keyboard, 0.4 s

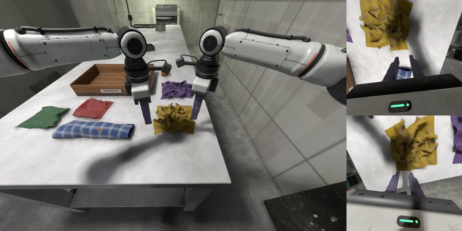R 93 334 350, -5 100 -1, 37 3 93, 33. L -103 332 325, -1 100 0, 24 0 -97, 37. Base. Head 0 45. Camera 428, 0 71 71, 100 0 0

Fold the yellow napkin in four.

R> a14 f20 s10 i1 q10 l3 z2 L> d27 f20 w12 q3 x3
